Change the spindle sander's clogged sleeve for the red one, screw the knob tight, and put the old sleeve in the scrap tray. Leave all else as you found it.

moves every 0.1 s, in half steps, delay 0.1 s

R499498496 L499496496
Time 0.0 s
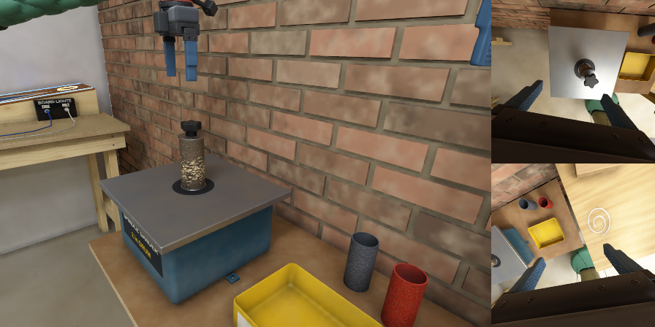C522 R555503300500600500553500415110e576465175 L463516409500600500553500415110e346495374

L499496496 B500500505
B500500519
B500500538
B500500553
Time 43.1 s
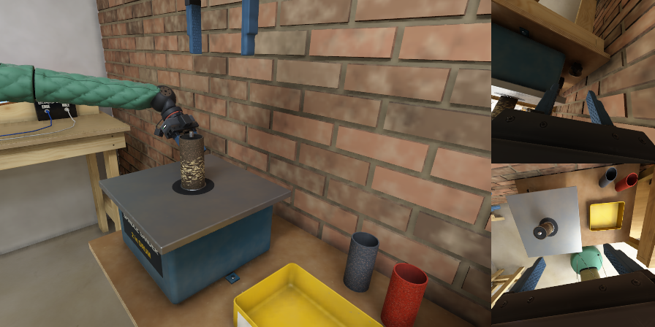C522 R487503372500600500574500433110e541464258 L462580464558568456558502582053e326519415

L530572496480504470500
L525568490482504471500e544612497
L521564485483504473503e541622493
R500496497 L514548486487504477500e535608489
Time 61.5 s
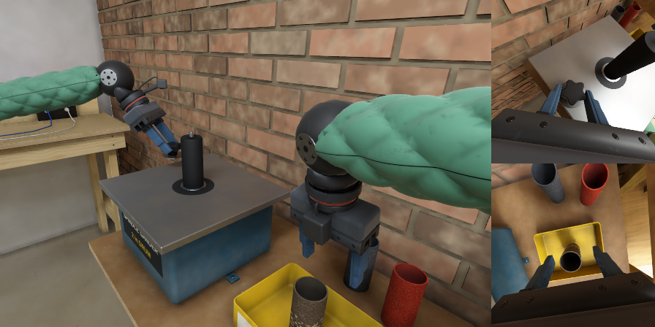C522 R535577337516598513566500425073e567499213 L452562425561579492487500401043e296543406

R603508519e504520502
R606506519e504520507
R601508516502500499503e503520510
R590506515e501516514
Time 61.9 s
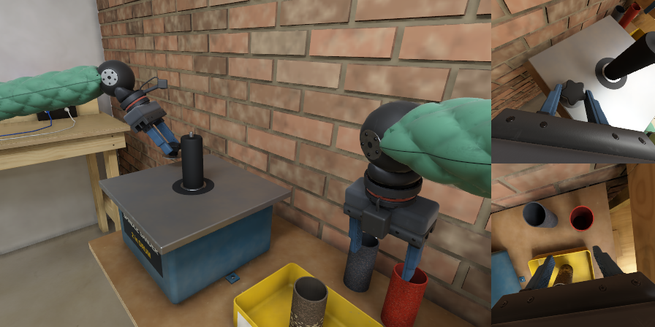C522 R554578341515598513566500425073e568501211 L452562425561579492487500401043e296543406

R569504511
R545502507
R523498502
R507498499
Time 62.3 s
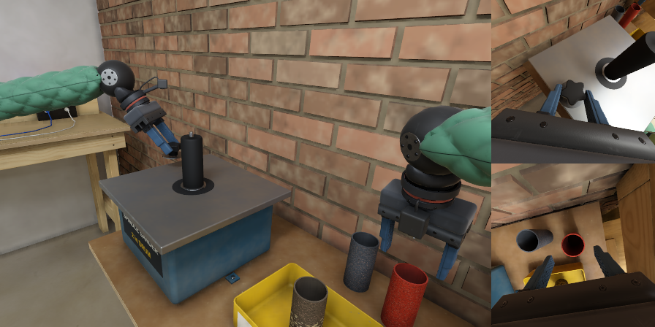C522 R569580344515598513566500425076e568503211 L452562425561579492487500401043e296543406

hold
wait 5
R499498498
hold
hold
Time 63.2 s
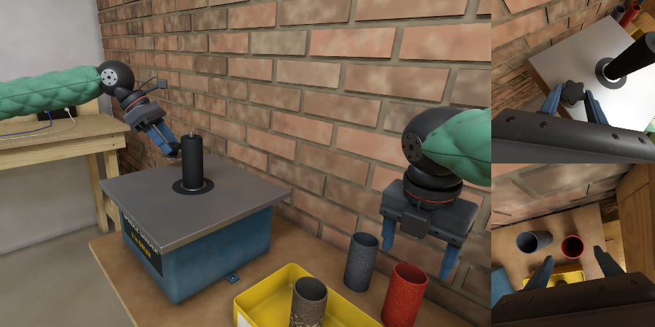C522 R569580344516598514566500425076e568503211 L452562425561579492487500401043e296543406

hold
R508512504500500500497
R513530510
R513544510
R507546505500500500497e500522526
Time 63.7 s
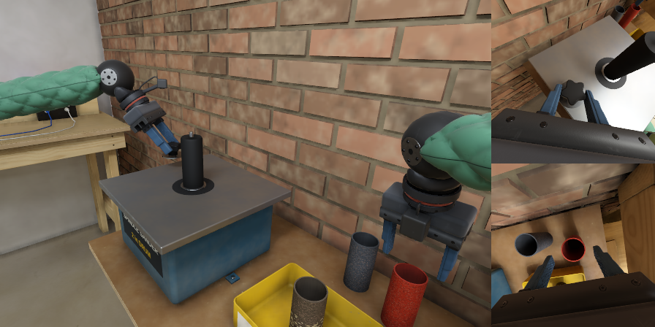C522 R571583345516598513566500425073e568505213 L452562425561579492487500401043e296543406

R503546500
R500548497502500499497
R500542497
R500534497500500500497
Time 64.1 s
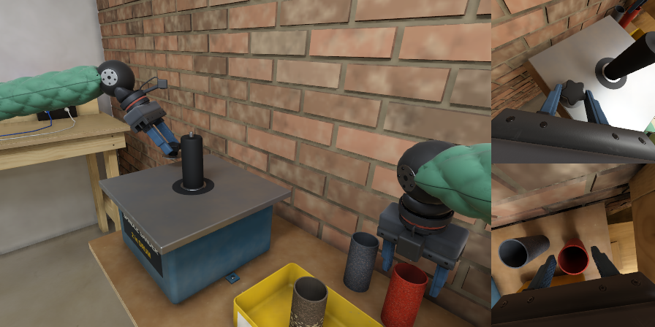C522 R572592346516598513566499425067e568509215 L452562425561579492487500401043e296543406

R499516498
R499504498
hold
hold
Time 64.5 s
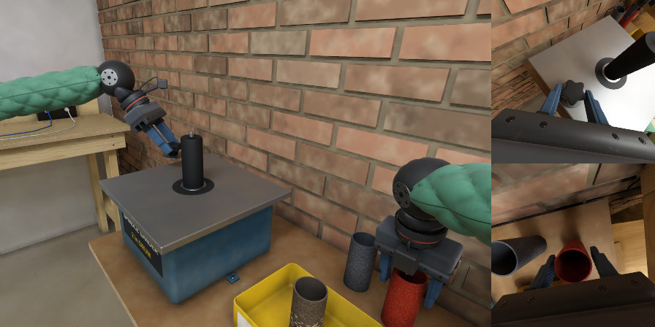C522 R572598346516598513566499425064e569511216 L452562425561579492487500401043e296543406

R500498497
R500498497500500500497
R500498497500500500496
R500496497500500500497
hold
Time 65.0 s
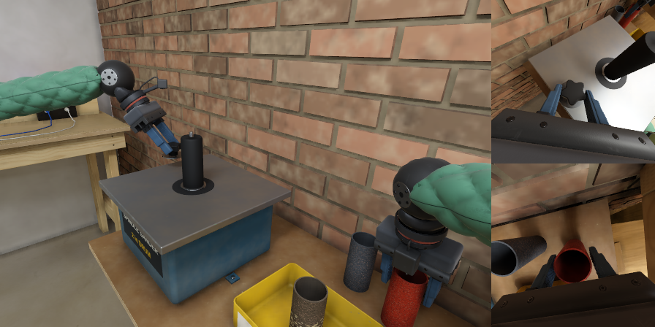C522 R572598346516598513566499425060e569511216 L452562425561579492487500401043e296543406

R500498497503500500497
hold
R500498497500500500497
hold
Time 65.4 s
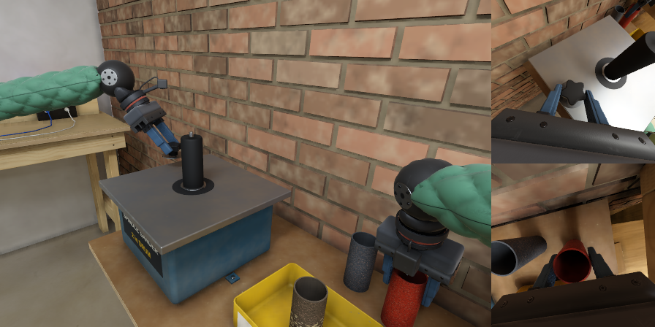C522 R572598346516598514566500425055e569512215 L452562425561579492487500401043e296543406

R499496498500500500497
hold
hold
hold
R499476498e497490513
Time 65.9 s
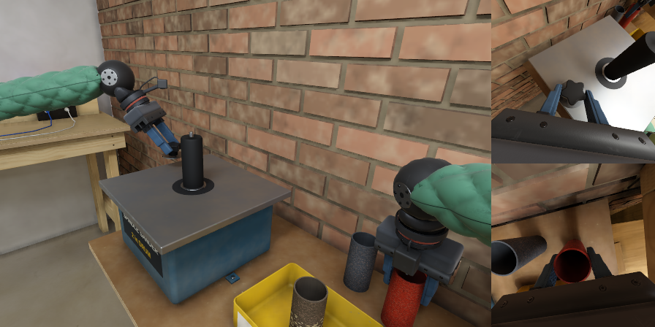C522 R572598346516598514566500425052e569512216 L452562425561579492487500401043e296543406

R497450497
R496416495
R495398494
R495384497e493456501
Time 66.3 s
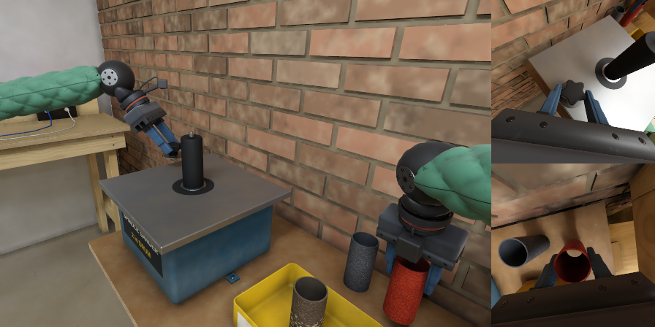C522 R571590346516598514566500425052e568507214 L452562425561579492487500401043e296543406

R492388496e492458506
R480386504e490456513
R466394512500500500500e489462524
R446404526502500499500e486460540
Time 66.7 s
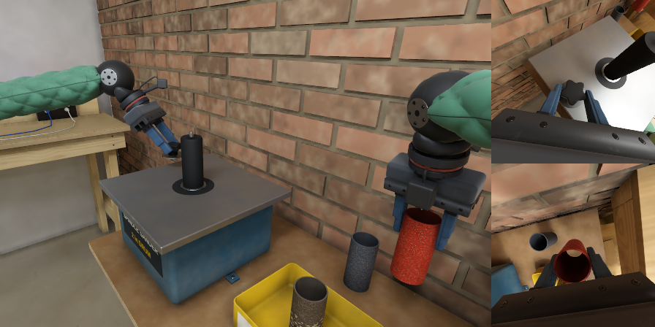C522 R569567346516598514566500425052e567498212 L452562425561579492487500401043e296543406

R430420537503500497500e485466551
R416434546503500495500e483468561
R413444548503500495500e479466566
R410448548505500496500e477468570
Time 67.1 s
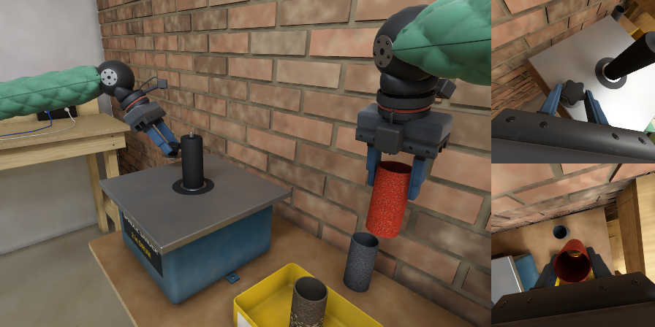C522 R556550354518597515566500425052e564489219 L452562425561579492487500401043e296543406

R410446548e474468573
R412448547503500497500e473472571
R408448549505500496500e468470578
R409450546505500496500e467472573
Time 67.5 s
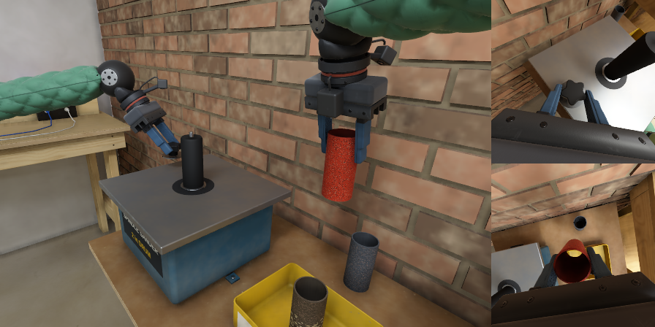C522 R538540364520596517566500425052e559481231 L452562425561579492487500401043e296543406

R407450545505500496500e464472576
R406456543505500496500e461472576
R403460543505500496500e458474575
R401462540505498496500e454476576
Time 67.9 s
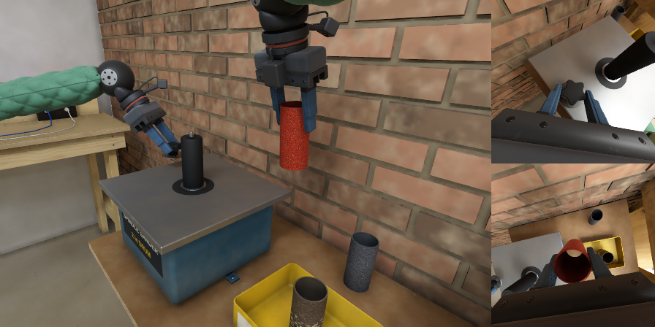C522 R518531374523595520566500425052e552473244 L452562425561579492487500401043e296543406

R400462538e451476576
R398464537503500497500
R398466537505500496500
R398468537505500496500e443480575
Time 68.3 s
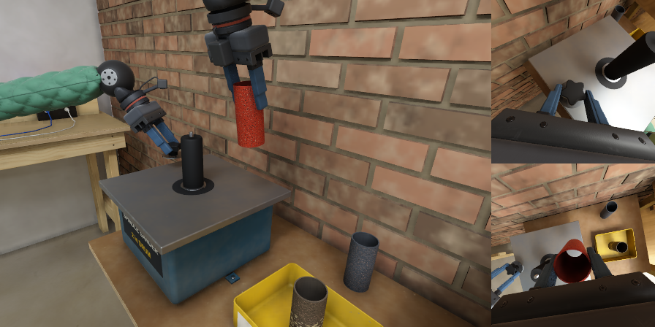C522 R498523383525594522566500425052e542467258 L452562425561579492487500401043e297543406

R400466538505500496500e437478575
R403470536505500496500e436480573
R410478532505500496500e439486568
R434500523
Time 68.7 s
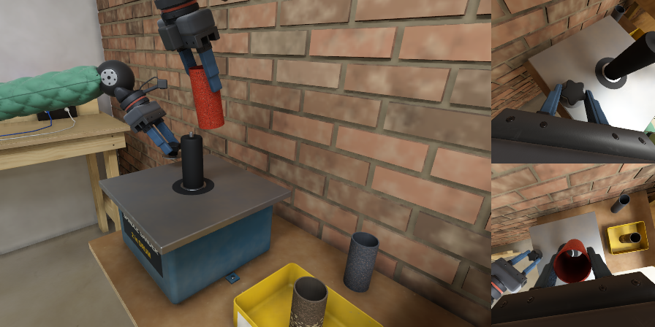C522 R477518391528593525566500425052e530460270 L452562425561579492487500401043e297543407

R459524513
R483538504
R494536499
R499520496
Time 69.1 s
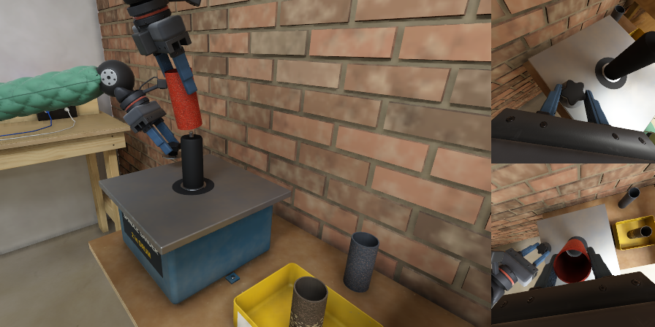C522 R467521395529592526566500425052e524461278 L452562425561579492487500401043e297543407

R499506496
hold
hold
R500498497
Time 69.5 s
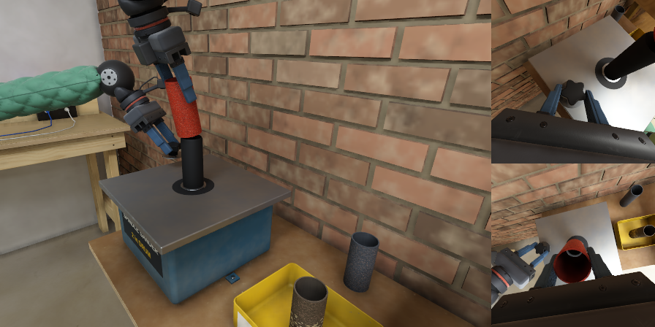C522 R467524395529592526566500425052e525462278 L452562425561579492487500401043e297543407

R500502497
R500506497500500497500
R500508497
R502506499
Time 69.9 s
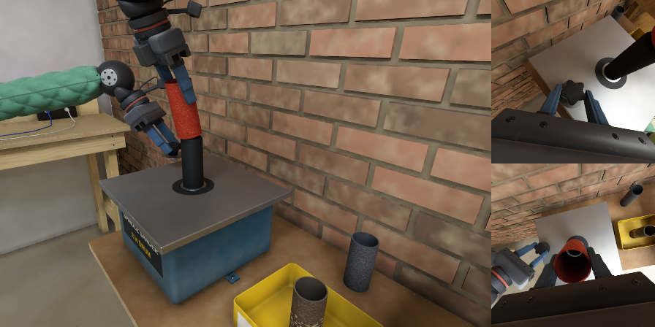C522 R467525395530592526566500425052e525462279 L452562425561579492487500401043e297543407

R504506499
R506506501
R506506501497500503500
R503504500497500505500
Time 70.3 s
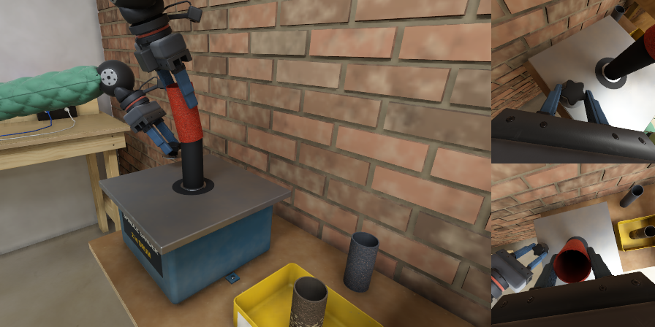C522 R467527396530592526566499425052e525463279 L452562425561579492487500401043e297543407

R504504502495500507500
R506502501494500508500e500520516
R504504502494500508500
R503502500495500507500
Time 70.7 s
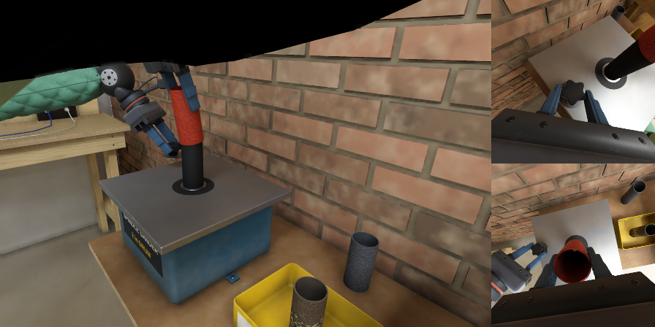C522 R468529396526594522566499425052e526466280 L452562425561579492487500401043e297543407

R502500499497500505500
hold
hold
hold
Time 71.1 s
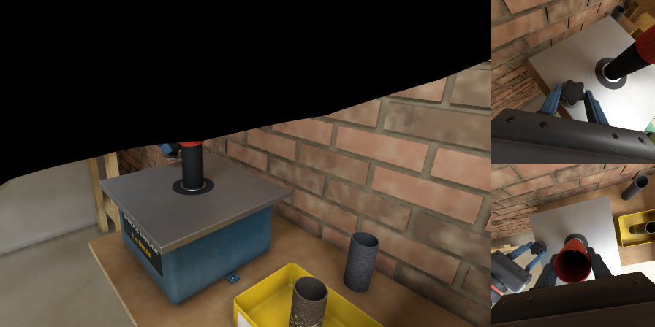C522 R469530397523596519566499425052e526467281 L452562425561579492487500401043e297543407

hold
R503502500497500505500
R506512501493500511500
R507528502492500512500
R504542502494500508500
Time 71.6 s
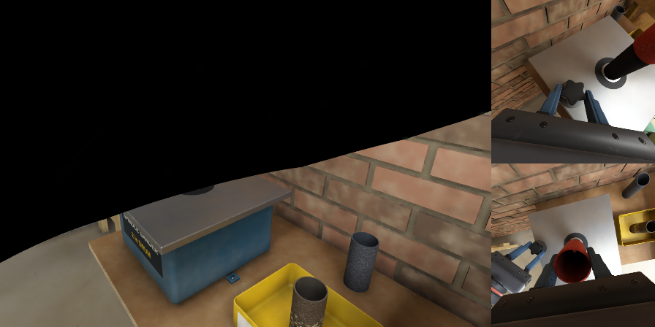C522 R469531397520597517566499425052e527469281 L452562425561579492487500401043e297543407

R502554499e501538523
R500562497e501536520
R499564496e504540520
R499564496e504542520
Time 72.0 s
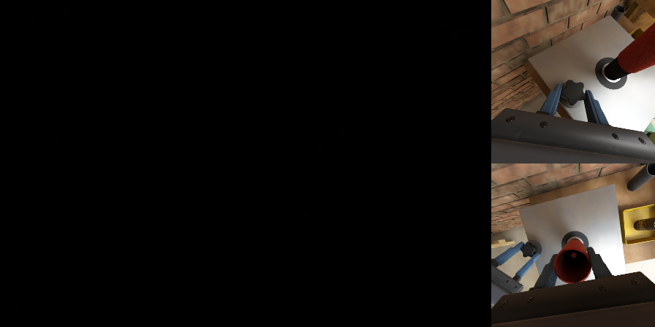C522 R470542398517598514566499425052e528475283 L452562425561579492487500401043e297543407

R500550497e499536521
R500536497e498530517
R500520497e497522515
R499514496
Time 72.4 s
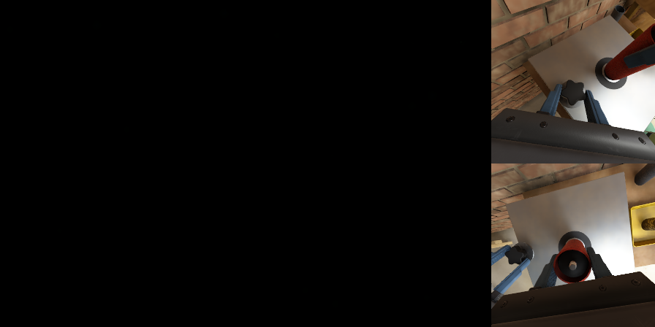C522 R470553398516598514566499425052e530480285 L452562425561579492487500401043e297543407

hold
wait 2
R500498497
hold
hold
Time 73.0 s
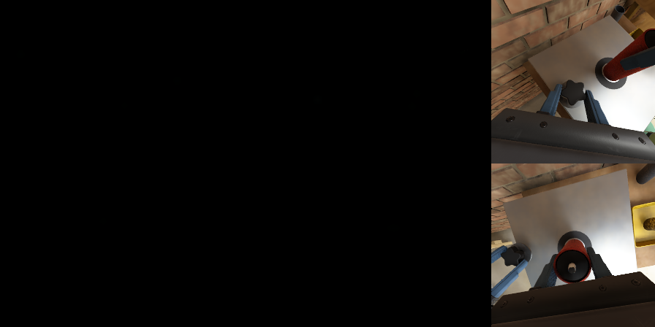C522 R470555398516598514566499425052e530481285 L452562425561579492487500401043e297543407

hold
R500496497
hold
hold
hold
R500496497500500500518
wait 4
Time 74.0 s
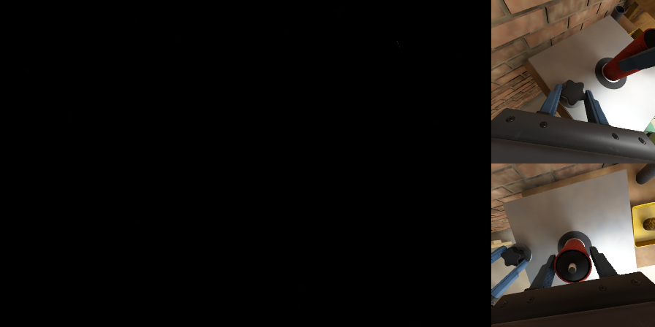C522 R470555398516598514566499425070e530481285 L452562425561579492487500401043e297543407

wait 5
R501496494
hold
hold
hold
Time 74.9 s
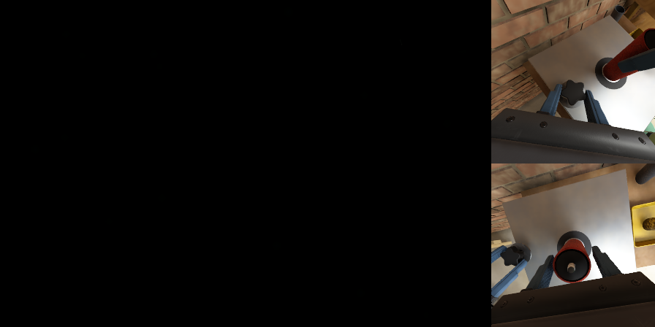C522 R470555397516598514567499425070e530481285 L452562425561579492487500401043e297543407

R500480497
R499458498500500500503 L500494497
R499430498 L504478492500496500500
R501410494e487470497 L506458485500488500500
R518408478e499466480 L509432480500480500500
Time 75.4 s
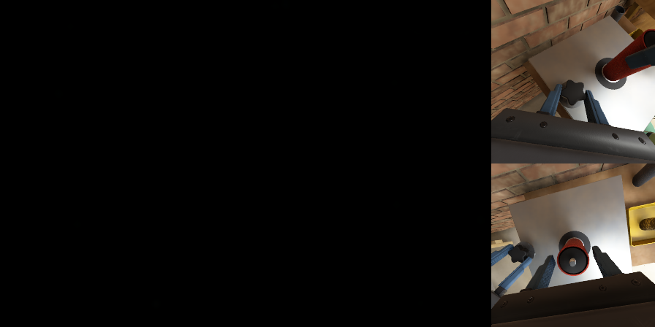C522 R470548398516598514567499425073e530478284 L452561425561579492488500401043e297543407

R535418458e516472463 L514414476500476500500
R553448438e537490447 L519404469501474502500
R566472426500500500503e548500435 L522402467501472502500
R571488419e553508428 L525408458500470500500
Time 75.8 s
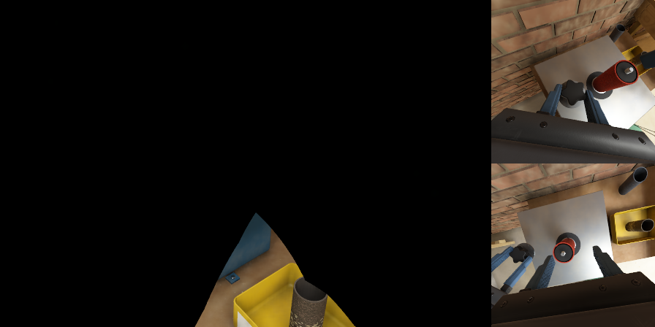C522 R476532391517598514567499425073e533471275 L455546421562579502503500400043e301538409

R569488420e550508428 L532420451500468500500
R567488421e547510428 L539444437500468500500
R571488419498500501503e546512424 L547466425500468500500
R568490419e543514423 L545488429500474500500
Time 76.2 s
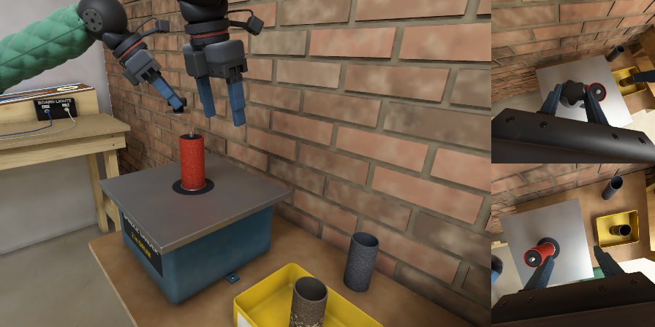C522 R491530375517598514567499425076e545471257 L461530411560579516526500403043e312531412

R569488420e541514420 L537500441500478500500
R564490424e536516424 L524516460500486500500
R558490432e529518432 L512526477
R544492446 L505530488
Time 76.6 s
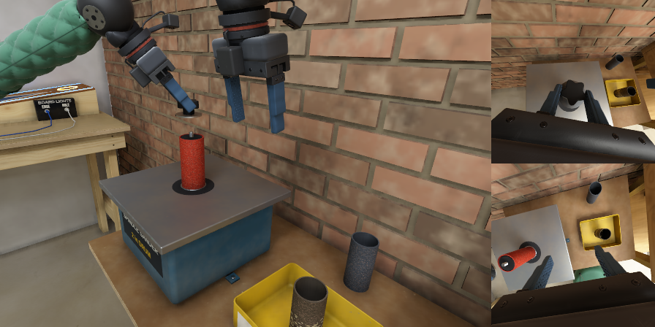C522 R504529359516598514567500426079e553472239 L469530399556579525541500409043e323529415

R529492463 L501526494
R515494480 L500514497
hold
L500498497
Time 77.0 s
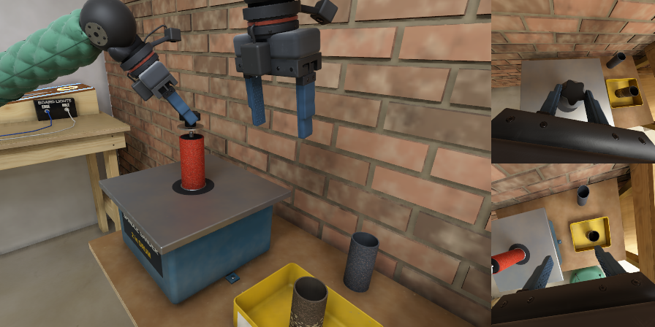C522 R511528351516598514567500425079e556474229 L469536398556579525541500409043e323532415

hold
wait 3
L502498496
hold
hold
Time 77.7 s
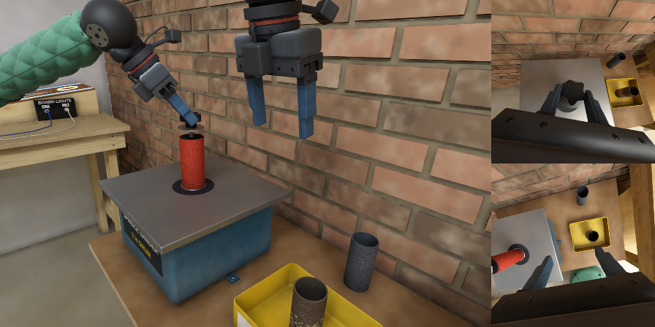C522 R512528351516598513567499425079e556474229 L470536398556579525541500409043e324532415

hold
L501498494
L502500493
L502502493
L502504496
L500506497
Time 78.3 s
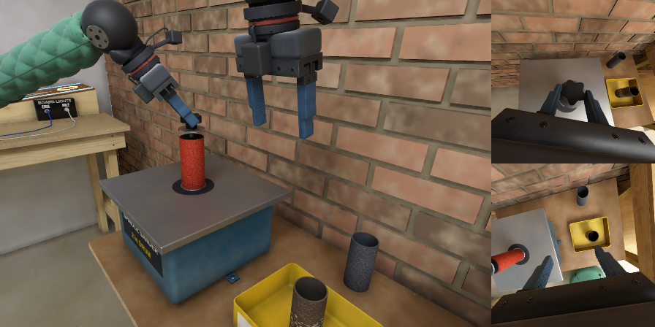C522 R511528351516598513567499425079e556474229 L470537398556579525541500409043e324533415

L499506496
L499506496
L500496497
hold
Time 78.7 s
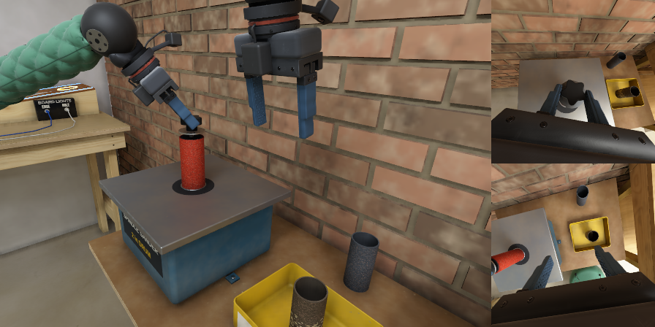C522 R511528351516598513567499425079e556474229 L470538397557578526541500409043e323533415

hold
hold
hold
hold
L499496496
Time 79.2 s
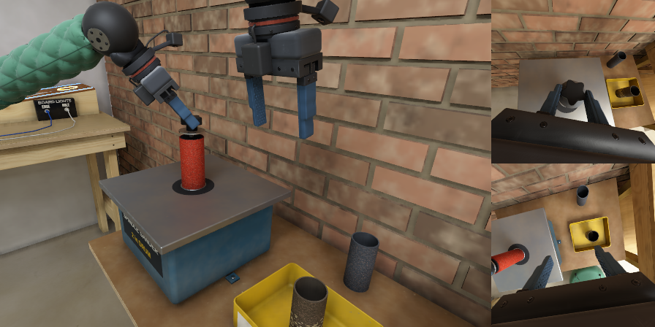C522 R511528351516598513567499425079e556474229 L470538398556579525541500409043e324533415

hold
L501498494
L501500494
L499502496
L499504496
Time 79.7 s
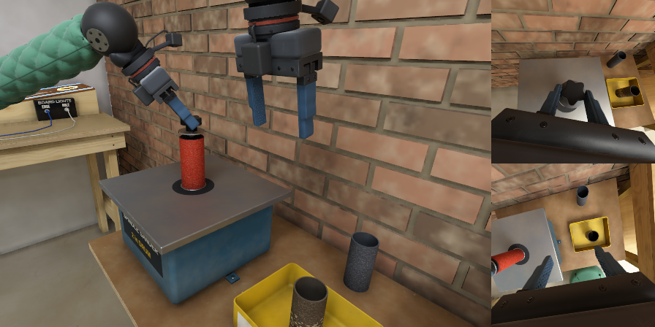C522 R511528351516598513567499425079e556474229 L470538397556579525541500409043e324533415

L500506497
L500504497
L502502496
hold
L500496497
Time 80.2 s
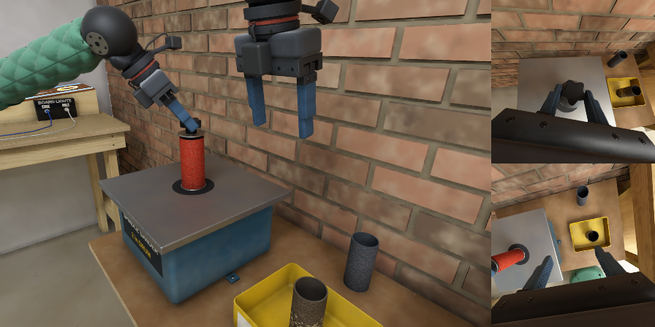C522 R511528351516598513567499425079e556474229 L470539397556579525541500409043e324534414

hold
hold
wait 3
L502498496500500500517
hold
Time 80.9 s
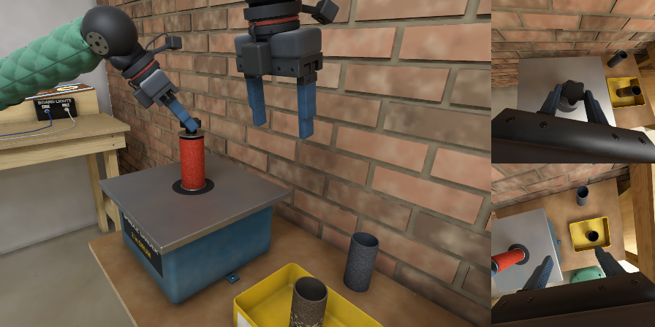C522 R511528351516598513567499425079e556474229 L470539397556579525541500409043e323534414

hold
hold
hold
hold
L500496497498496501500
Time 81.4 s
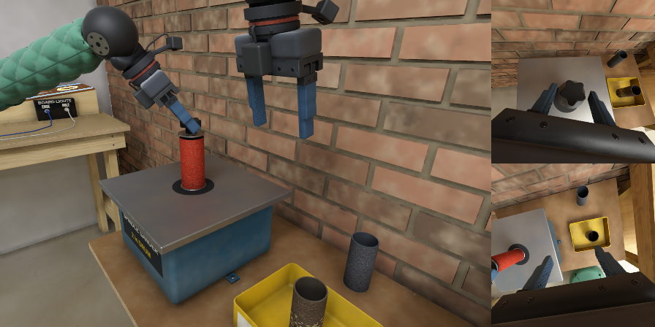C522 R512528351516598513567499425079e556474229 L470539397556579525541500409060e324534415

L500496497497480505500
L500496497493460514500
L500496497484436521500
L499496498476420525500
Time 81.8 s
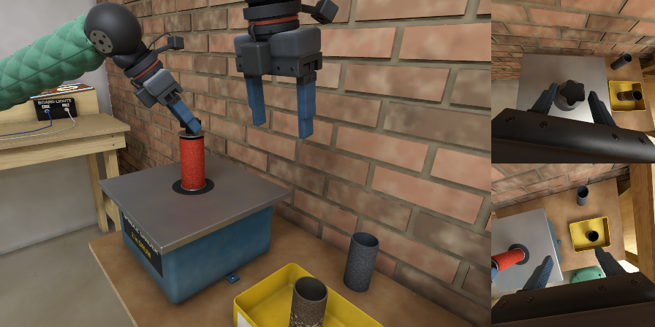C522 R511528351516598513567499425079e556474229 L470539397549582530553499415060e329532415

L499498498473412524500e598460505
Re500506510 L497500497471410521500e574422499
L496496498466408515500e546396496
L495498497464410509500e529402492
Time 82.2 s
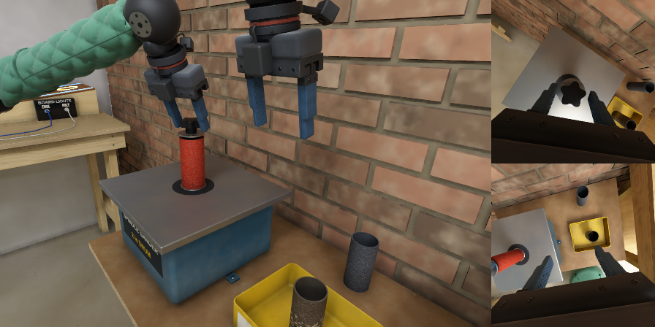C522 R512528351516598513567499425079e556473229 L470540398515593532592499460060e346522416

L495498497463410502500e521444494
L497502497463408496495
L497504497470410491500
L499502498478416492500
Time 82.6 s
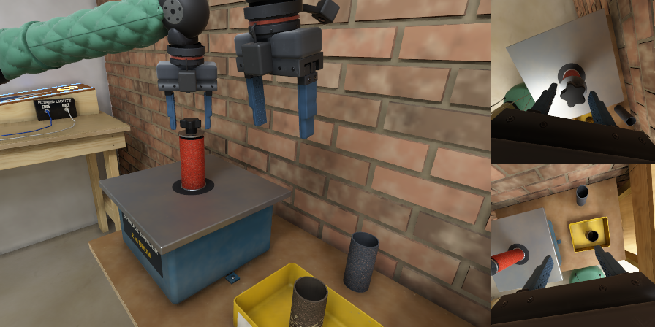C522 R512527351516598514567499425079e556473229 L469540397498599511597499523058e349510415

L499498496488432495500e498510501
L501496494496456498500
L499496496500480500500
L500498497500494500500
